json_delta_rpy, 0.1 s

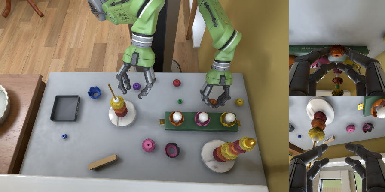R 419 -151 223, 54 -29 -79, 47 88 0, 38, tips 18 -27 146, 18 27 147, -18 27 147, -18 -27 147. L 453 153 59, 58 -13 -80, 22 98 0, 27, tips 18 21 146, 18 -22 146, -18 -9 143, -18 7 142. Base. Camera 697 -135 753, -43 2 -90, 16 99 -5

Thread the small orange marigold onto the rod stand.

{"right": {"position": {"x": 19.1, "y": -4.2, "z": 11.3}, "rotation": {"roll": 0.7, "pitch": 1.3, "yaw": 0.1}}, "left": {"position": {"x": -2.6, "y": -16.3, "z": 16.1}, "rotation": {"roll": 0.1, "pitch": 0.7, "yaw": -1.2}, "grip": 0.10}}
